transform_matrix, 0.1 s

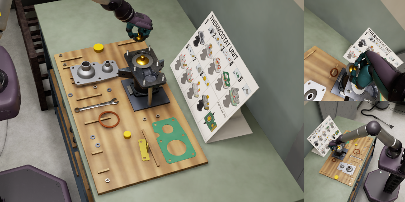R 623 146 1018, 0 0 -100, 100 0 0, 3, tips 18 33 106, 18 58 108, 6 45 63, -10 42 56, -22 42 51. Base. Camera 175 -1045 2104, 26 61 -75, 94 -35 5
matrix: -0.005 1.000 0.004 0.623 1.000 0.005 -0.002 0.146 -0.002 0.004 -1.000 1.018; gripper: 0.003; thumb: 0.018 0.033 0.106; index: 0.018 0.058 0.108; middle: 0.006 0.045 0.063; ring: -0.010 0.042 0.056; little: -0.022 0.042 0.051
base: 0.000 0.000 0.000

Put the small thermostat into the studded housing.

matrix: -0.005 1.000 -0.001 0.617 1.000 0.005 0.002 0.062 0.002 -0.001 -1.000 1.021; gripper: 0.000; thumb: 0.019 0.042 0.103; index: 0.020 0.049 0.103
